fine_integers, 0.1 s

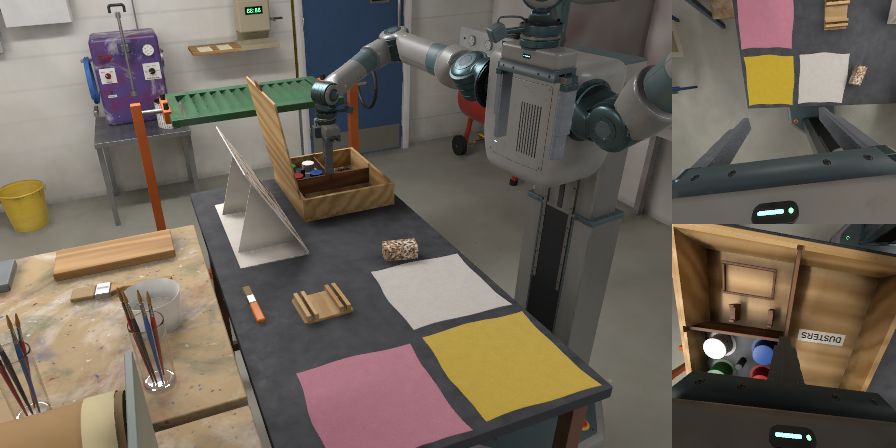R 369 -583 79, 0 0 -100, 11 99 0, 0. L 370 272 440, 0 0 -100, 0 -100 0, 128. Base. Camera 1091 976 791, -38 -80 -47, -89 45 -4
36943,-58251,7904,-1728,-31357,-17,0,36981,27247,44042,-31410,-9,16,12800,0,0,0

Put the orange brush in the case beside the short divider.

36908,-58038,10354,-1726,-31367,-17,2,36982,27205,44080,-31422,-8,10,12800,-3,10,-1
